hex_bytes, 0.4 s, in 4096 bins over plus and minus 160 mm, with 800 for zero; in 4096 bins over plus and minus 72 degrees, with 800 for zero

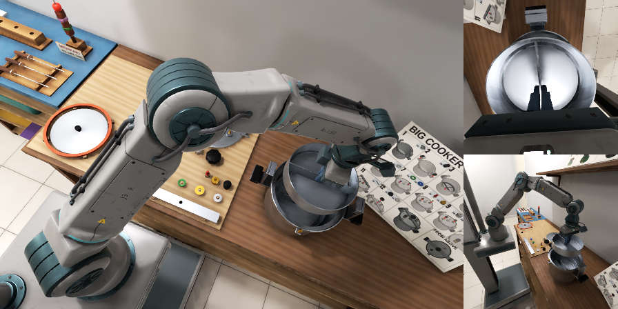R 304 597 256, -1 100 0, -37 0 -93, 3. Base. Camera 1626, 10 88 46, 99 -11 0

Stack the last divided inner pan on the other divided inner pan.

84F818A28800800800FFF800800800
